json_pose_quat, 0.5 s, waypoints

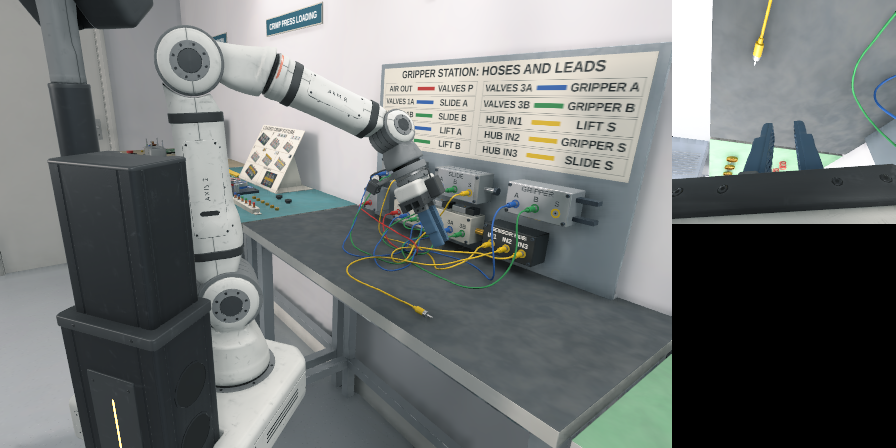R 241 -359 153, -9 -49 -87, 99 -17 0, 21. Base. Camera -528 -422 408, 90 32 -30, 34 -94 2
{"arm": {"position": [0.241, -0.359, 0.153], "rotation": [0.166, 0.739, 0.622, -0.198], "gripper": 0.021}, "base": [0.000, 0.000, 0.000]}

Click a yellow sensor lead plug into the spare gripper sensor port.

{"arm": {"position": [0.215, -0.335, 0.072], "rotation": [0.126, 0.839, 0.480, -0.224]}}
